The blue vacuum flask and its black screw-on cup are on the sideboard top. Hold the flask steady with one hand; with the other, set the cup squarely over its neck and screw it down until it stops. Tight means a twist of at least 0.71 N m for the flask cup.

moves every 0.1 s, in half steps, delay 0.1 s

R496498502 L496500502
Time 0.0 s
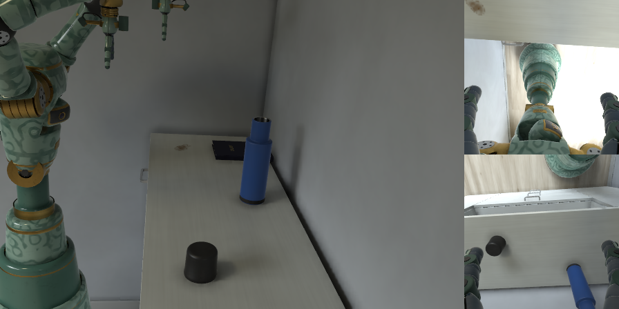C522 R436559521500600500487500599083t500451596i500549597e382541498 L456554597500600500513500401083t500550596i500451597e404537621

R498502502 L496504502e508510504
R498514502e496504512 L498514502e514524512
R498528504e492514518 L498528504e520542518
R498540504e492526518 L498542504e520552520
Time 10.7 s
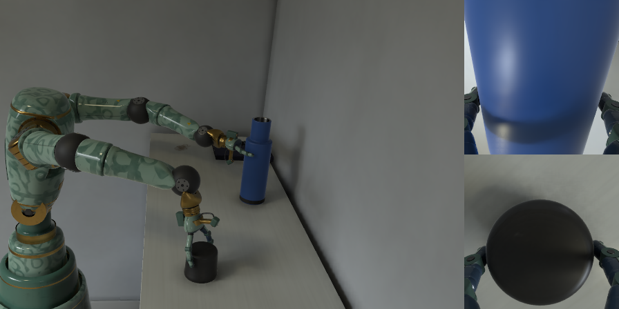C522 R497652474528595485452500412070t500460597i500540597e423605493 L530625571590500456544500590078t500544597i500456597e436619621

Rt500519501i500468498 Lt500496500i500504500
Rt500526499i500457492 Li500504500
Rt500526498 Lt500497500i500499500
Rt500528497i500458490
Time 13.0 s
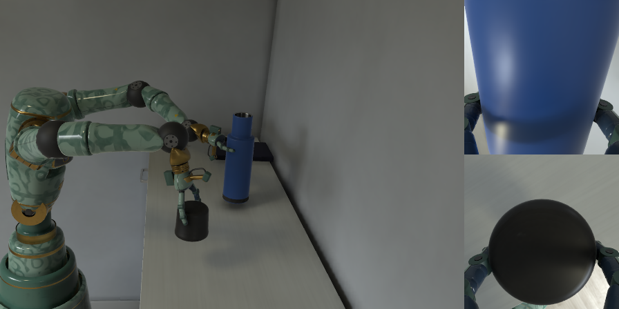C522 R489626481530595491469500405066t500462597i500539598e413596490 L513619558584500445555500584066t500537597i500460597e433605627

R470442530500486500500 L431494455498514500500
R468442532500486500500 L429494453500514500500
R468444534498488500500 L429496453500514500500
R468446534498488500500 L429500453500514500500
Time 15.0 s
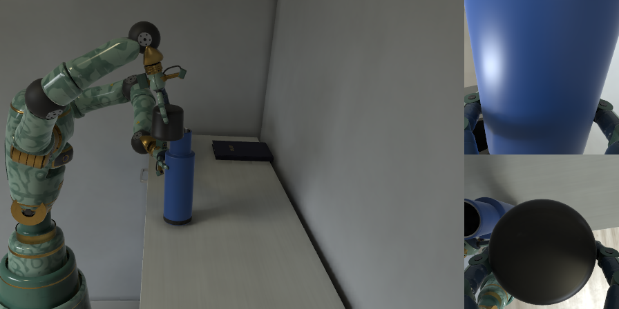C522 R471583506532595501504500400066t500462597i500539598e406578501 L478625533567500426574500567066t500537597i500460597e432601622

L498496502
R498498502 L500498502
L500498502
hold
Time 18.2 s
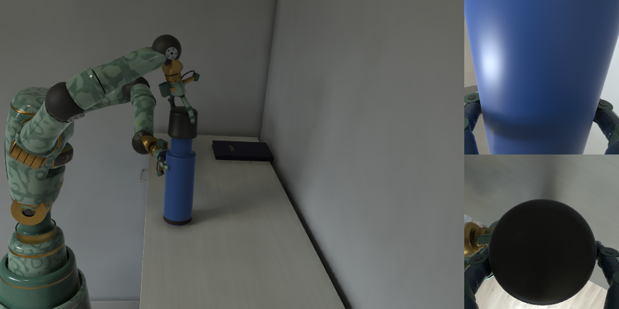C522 R478592533525595520564500423066t500462597i500539598e415581505 L478625533567500426574500567066t500537597i500460597e432602622

R496508502
R496508502
R496510502
R498510502
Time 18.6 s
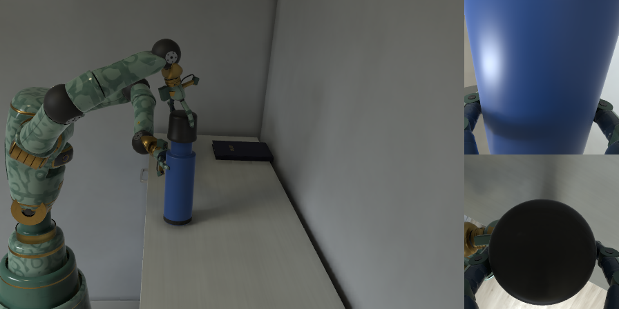C522 R478594532525595520564500423066t500462597i500539598e414581503 L478625533567500426574500567066t500537597i500460597e432602622

R498510502
R496508502
R496508502
R496510502
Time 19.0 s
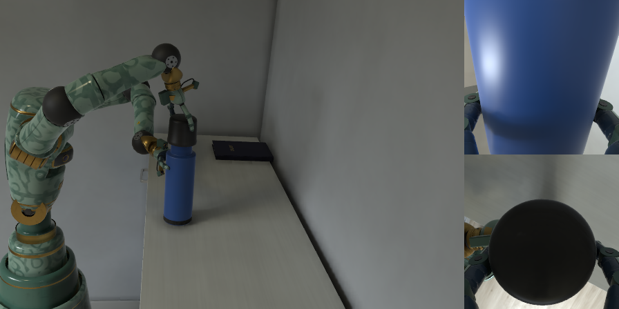C522 R478597532525595520564500423066t500462597i500539598e414582502 L478625533567500426574500567066t500537597i500460597e432602622

R496510502
R496508502
R496508502
R496510502
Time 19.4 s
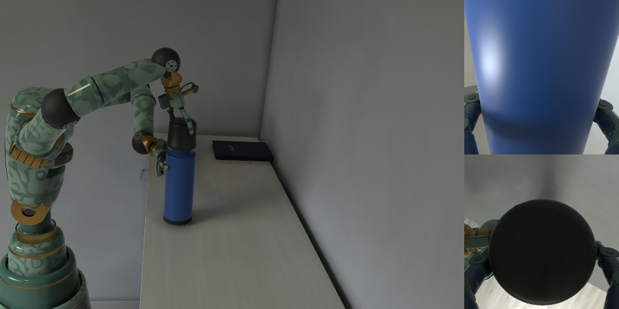C522 R478599532525595520564500423066t500462597i500539598e414583501 L478625533567500426574500567066t500537597i500460597e432602622

R498510502
R498510502
R496510502
R496508502
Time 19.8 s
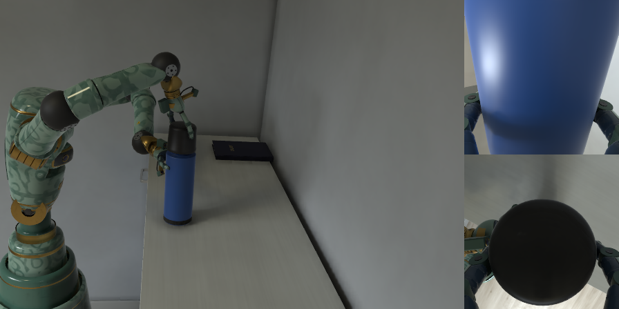C522 R478601532525595520564500423066t500462597i500539598e413584500 L478625533567500426574500567066t500537597i500460597e432602622

R498498502
L498496502
R498498504
hold
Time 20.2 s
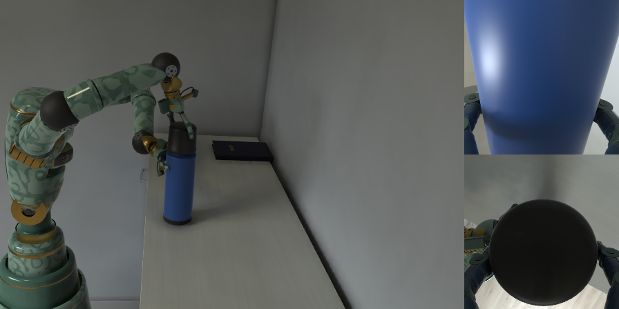C522 R478601532525595520564500423066t500462597i500539597e413584500 L478625533567500426574500567066t500537597i500460597e432602622

hold
hold
R496498502500504500500
R496500504500520500500
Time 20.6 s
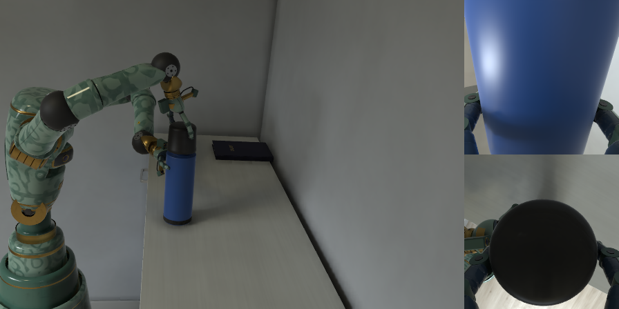C522 R478601532525595520563499422066t500462597i500539597e413584500 L478625533567500426574500567066t500537597i500460597e432602622

R496500504500534500500
R496502504500538500500
R496502504500540500500
R498502504500540500500
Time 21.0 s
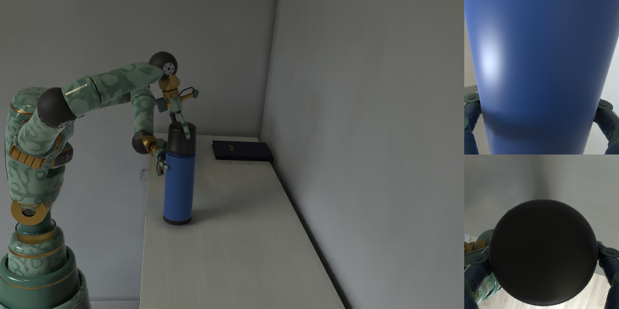C522 R478602532530595513541499409066t500462597i500539597e412582501 L478625533567500426574500567066t500537597i500460597e432602622

R498502504500540500500
R498502504500540500500
R498502504500540500500
R498504504500540500500
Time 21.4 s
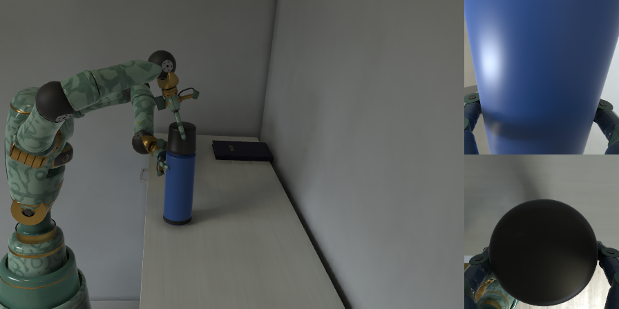C522 R478602533532595504513499401066t500462597i500539597e410579503 L478625533567500426574500567066t500537597i500460597e432602622

R498502504500540500500
R498502502500540502500
R498502502500536502500
R498502502500522500500
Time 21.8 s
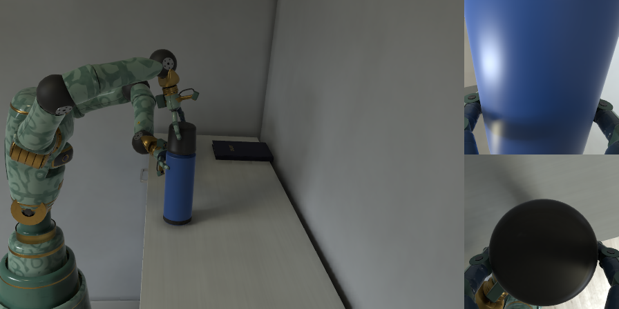C522 R478602533531595495485499401066t500462597i500539597e410576506 L478625533567500426574500567066t500537597i500460597e432602622

hold
R496502502
hold
Rt500517500i500470498 Lt500467493i500547487
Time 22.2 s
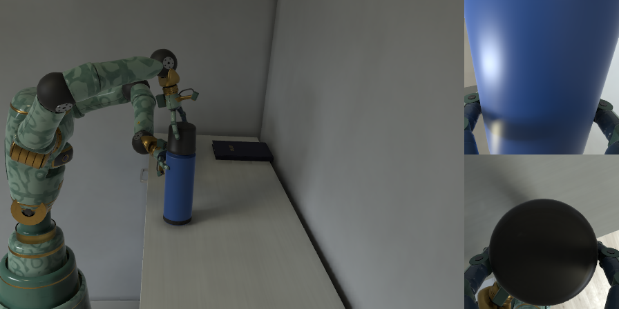C522 R478602533531595494482499402066t500462597i500539597e410576507 L478625533567500426574500567066t500537597i500460597e432602622

Rt500504500i500493501 Lt500465492i500550485
Rt500499500i500501500
R498502502t500497500i500503500 Li500551484
Rt500493500i500505500
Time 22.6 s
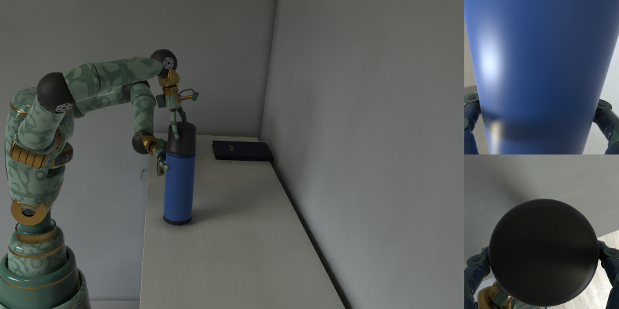C522 R478602533531595494482499402071t500460597i500542597e410576507 L478625533567500426574500567065t500536597i500460597e432602622

Rt500492500i500506500
Rt500495500i500502500
Rt500499500
R496498502500490502500i500499500e510510496
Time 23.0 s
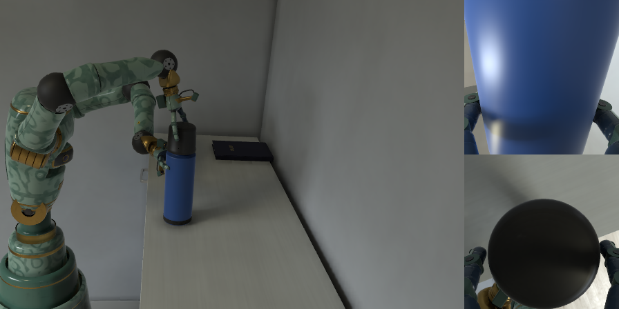C522 R478602533531595494482499402082t500453597i500546597e410576507 L478625533567500426574500567065t500536597i500460597e432602622

R496498502500462506500e520524484
R498498500500436510500
R498498500498418514500
R498498502496408516500
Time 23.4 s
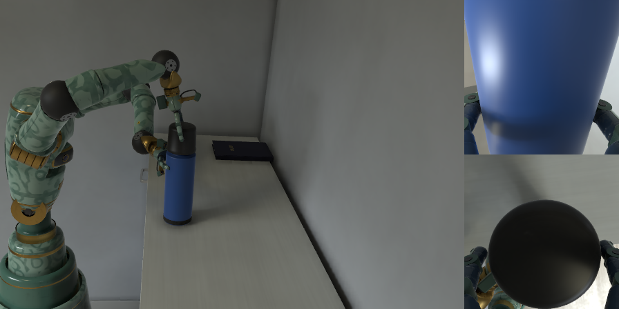C522 R478602533525597505523499403082t500454597i500546597e413580504 L478625533567500426574500567065t500536597i500460597e432601622

R498498502494404516500
R498498502492404514500
R498498502490404512500
R498498502486406510500
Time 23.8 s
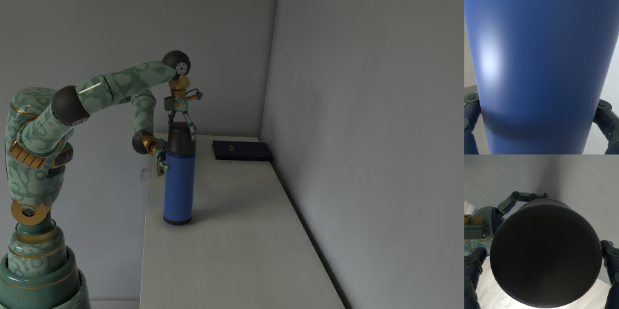C522 R478602533508599511580500440082t500454597i500546597e419583507 L478625533567500426574500567065t500536597i500460597e432601622

R498498504484406506500e532512524
R498498504486408504500
R498498502488422502500
R496498502490444500500
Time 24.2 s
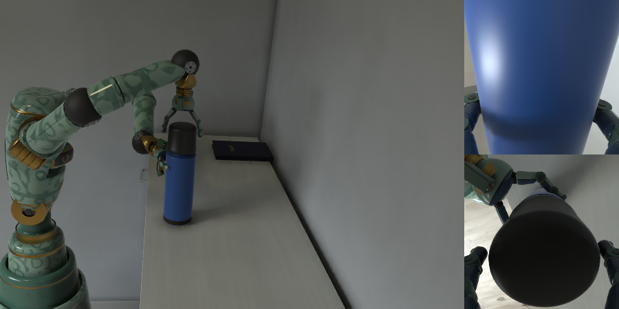C522 R479602533500600503600500500082t500454597i500546597e424584511 L478625533567500426574500567065t500536597i500460597e432601622

R496498502494470500500
hold
hold
Rt500502500i500498500
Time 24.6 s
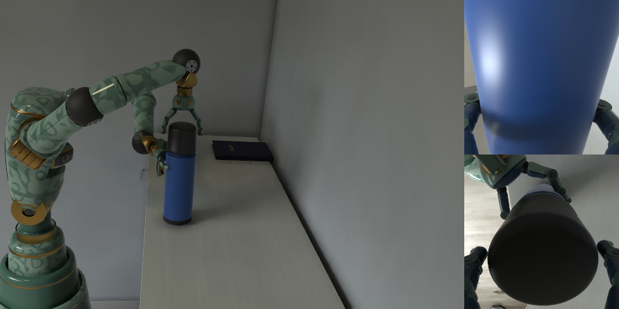C522 R478602533500600500599500514082t500454597i500546597e424584511 L478625533567500426574500567065t500536597i500460597e432601622

Rt500505500i500496500
Ri500496500
Rt500504500i500496500
Ri500496500
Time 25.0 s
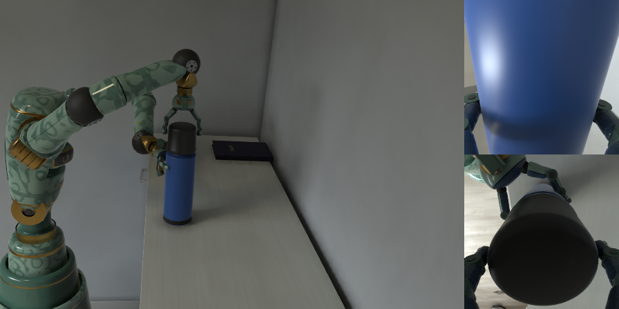C522 R478602533500600500599500513072t500459597i500542597e424584511 L478625533567500426574500567065t500536597i500460597e432601622

Rt500502500i500496500
Rt500502500i500501500
Rt500508501i500486501
Rt500521500i500466497
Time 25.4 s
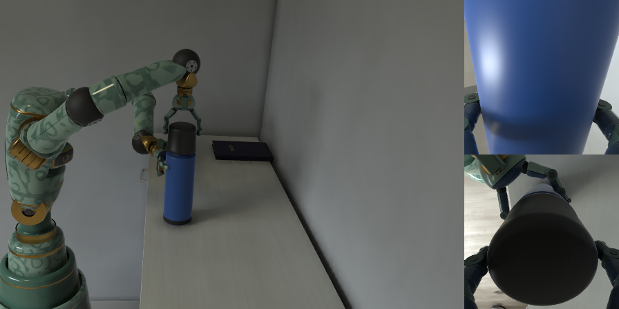C522 R478602533500600500599500513069t500460597i500541597e424584511 L478625533567500426574500567065t500536597i500460597e432601622

Rt500533496i500450487
Rt500533495i500450486
R496500502500510500500t500534494i500450484
R496502502500526500500
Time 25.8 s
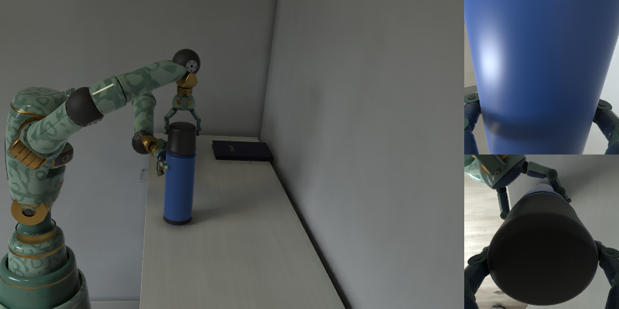C522 R478602533500600500599500510066t500462597i500539597e424584511 L478625533567500426574500567065t500536597i500460597e432601622

R496502502500554500500
R496502504500584500500
R496502504498600500500
R496502502498604500500
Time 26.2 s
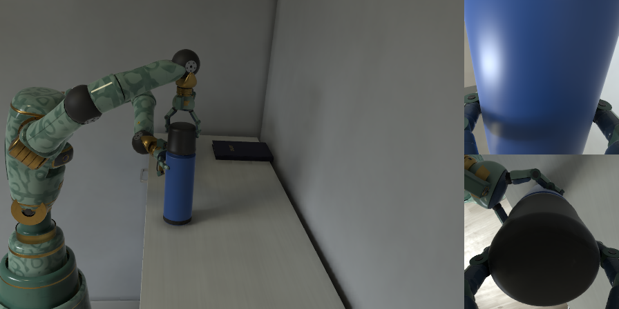C522 R478602533500600500591500458066t500463597i500540597e423582512 L478625533567500426574500567065t500536597i500460597e432602622

R496500502500604500500
R496500502500606500500e502498506
R496500502500606500500
R496500502500604502500
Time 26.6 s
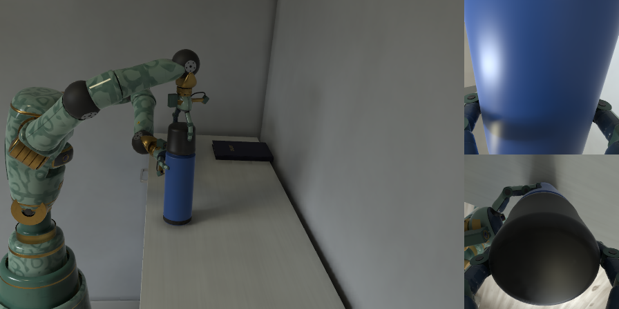C522 R478602533500600500537500407066t500463597i500540597e422580513 L478625533567500426574500567065t500536597i500460597e432602622

R496500502500604500500
R496500504500604500500e500496508
R496500502500604500500
R496500502500604500500e506504504
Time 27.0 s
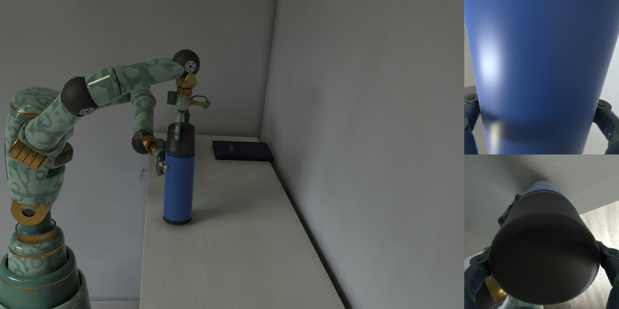C522 R478603533500600500463500407066t500463597i500540597e421578514 L478625533567500426574500567065t500536597i500460597e432601622

R496500504500606500500
R496500502500606500500e506504500
R496500502500604500500
R496500502500604500500e506504500
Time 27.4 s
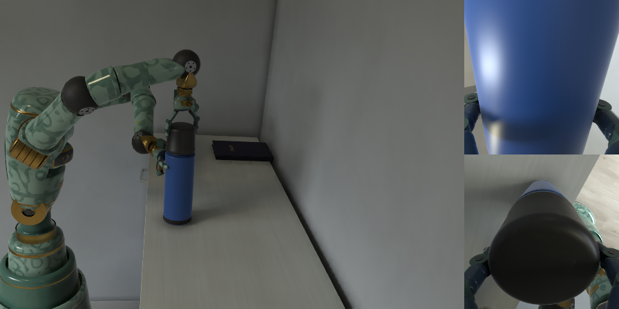C522 R479603532500600500409500458066t500463597i500539597e421578514 L478625533567500426574500567065t500536597i500460597e432601622

R496500504500604500500e506506502
R496500504500604500500e506506502
R496498504500604500500
R496498504500604500500e506502504
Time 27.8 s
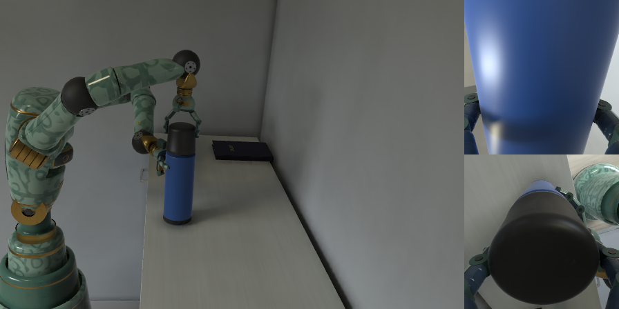C522 R479603533500600500405500533066t500462597i500539597e420579514 L478625533567500426574500567065t500536597i500460597e432602622

R494498504500604500500
R494498504500604502500e508504504
R496498504500604502500e510506504
R498498504500604500500e508506504
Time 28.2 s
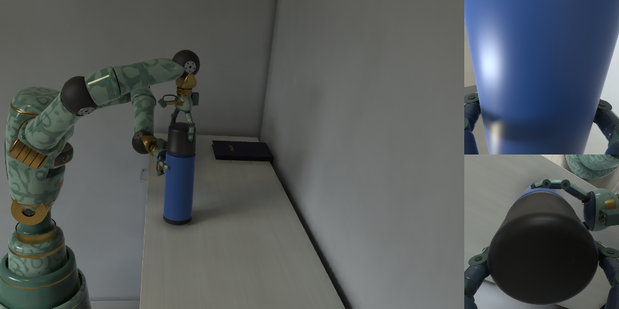C522 R478603533500600500454500589066t500462597i500539597e421579514 L478625533567500426574500567065t500536597i500460597e432602622

R496498504500584500500
R496498504500554500500
R496498504500536500500e506504502
R496498504500532500500
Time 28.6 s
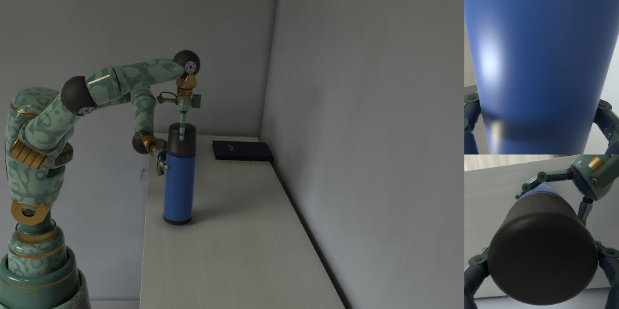C522 R478603533500600500498500600066t500462597i500539597e421579514 L478625533567500426574500567065t500537597i500461597e432602622

R496498502502532500500
R496498502502532500500
R496498504500532500500e506506502
R496498504500532498500
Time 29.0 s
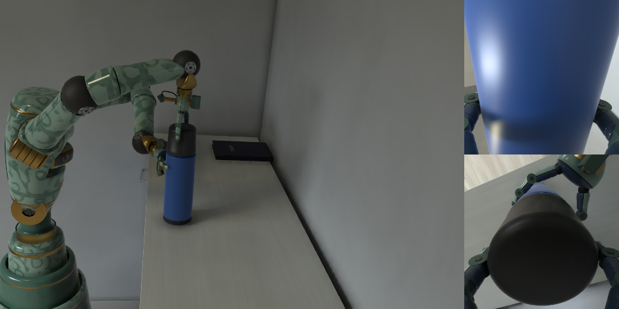C522 R478603533499600500521500598066t500462597i500539597e421579514 L478625533567500426574500567065t500536597i500461597e432602622

R498500502500532498500
R498498502500532500500
R498498504500534500500e508506504
R498500502500534500500
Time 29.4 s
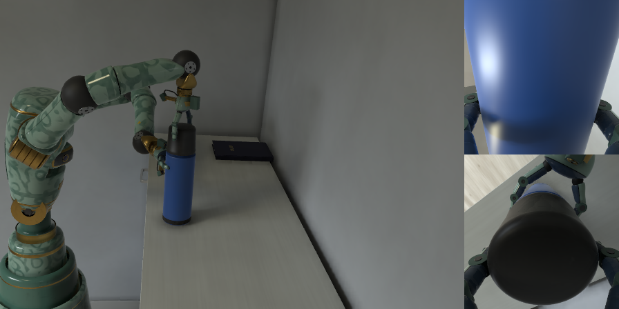C522 R478603533499600500542500591066t500462597i500539597e421579514 L478625533566500425575500566065t500536597i500460597e432602622

R496500502500534498500
R496500502500536498500
R498500502500528500500
hold
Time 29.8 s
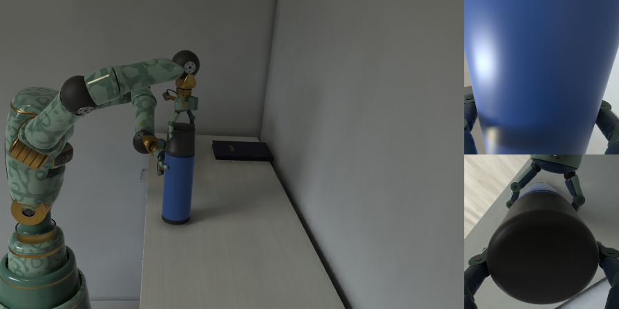C522 R478603533499600500559500581066t500462597i500539597e420578514 L478625533565500424576500565066t500536597i500459597e432602622

hold
R498500502500506498500
hold
R496498502500500500500
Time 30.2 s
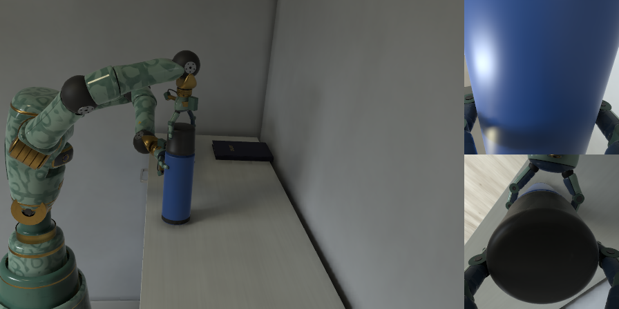C522 R478603533499600500560500580066t500462597i500538597e420578514 L478625533565500424576500565066t500536597i500459597e432602623

hold
hold
hold
hold
